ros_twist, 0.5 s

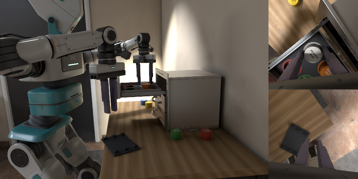R 419 -252 209, 1 0 -100, -51 -86 0, 22. L 473 242 224, 0 0 -100, 97 -24 0, 64. Base. Camera 648 -908 417, -20 96 -20, 98 20 -4

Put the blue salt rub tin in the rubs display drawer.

right_twist: {linear: {x: 0.000, y: 0.000, z: 0.000}, angular: {x: 0.00, y: 0.00, z: 0.00}}
right_gripper: {position: 0.022}
left_twist: {linear: {x: -0.002, y: 0.011, z: 0.059}, angular: {x: 0.00, y: 0.00, z: 0.00}}
left_gripper: {position: 0.070}
cmd_vel: {linear: {x: 0.000, y: 0.000}, angular: {z: 0.000}}
